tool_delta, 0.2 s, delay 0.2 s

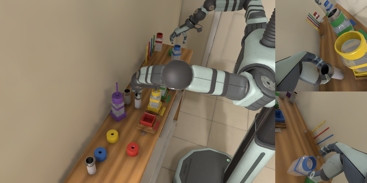R 266 721 1234, -1 100 0, -100 -1 3, 58, tips 12 4 104, 20 75 105, 5 75 105, -8 34 55. L 17 781 820, -1 100 0, 15 0 -99, 26, tips 13 -19 105, 20 -58 105, 5 -58 106, -8 -34 54. Base. Camera 875, 1 68 73, 100 -2 0

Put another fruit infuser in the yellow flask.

R501500500501499500499t500500500i500499500r500500499 L499501491500500500484t501485497i499509498m500507497r500500496 B500500500
